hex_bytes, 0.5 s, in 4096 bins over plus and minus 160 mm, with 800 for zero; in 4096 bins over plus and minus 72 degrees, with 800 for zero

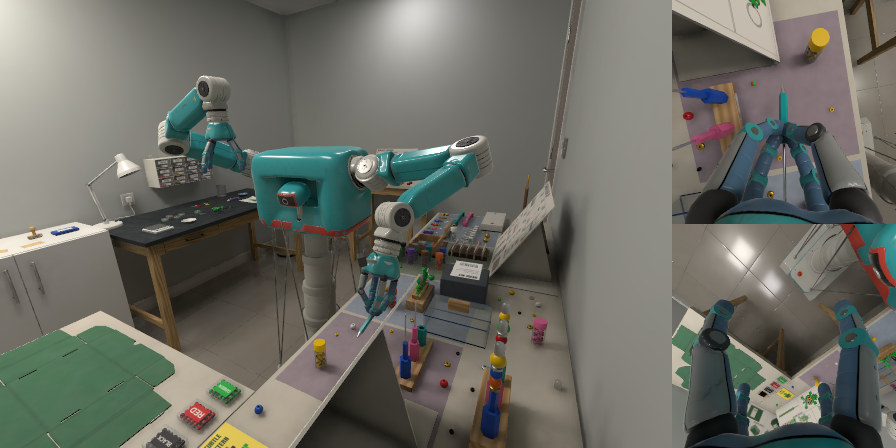R -338 98 958, 0 100 0, 85 0 -53, 126, tips 0 -73 123, 72 0 123, 0 72 123, -72 0 123. L 64 396 626, -27 91 -30, -96 -29 -2, 3, tips 0 5 122, 8 0 123, 0 -11 126, -11 0 126. Base. Camera 496, -1 29 96, 100 5 0

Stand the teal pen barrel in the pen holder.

80080080080080080000080080080080080080080080080080080080089575F67E9D8762498FFF80080080080C800807800800800800800800800800800
